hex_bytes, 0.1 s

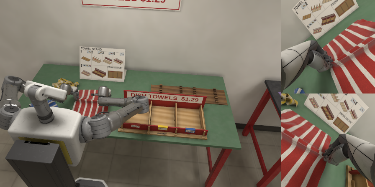R -263 1317 1271, 0 100 1, 7 -1 100, 0, tips 17 41 134, 26 52 135, 6 52 134, -11 47 60. L -515 1318 1293, 0 100 1, -8 1 -100, 0, tips 17 -40 134, 26 -54 136, 6 -51 135, -11 -47 60. Base. Camera 1363, 1 70 72, 100 -1 0

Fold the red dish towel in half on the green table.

80080F786800800800FFF8008008008008008008008008008008008008087F8780800800800FFF8018077F3800800800800800800800800800800800800
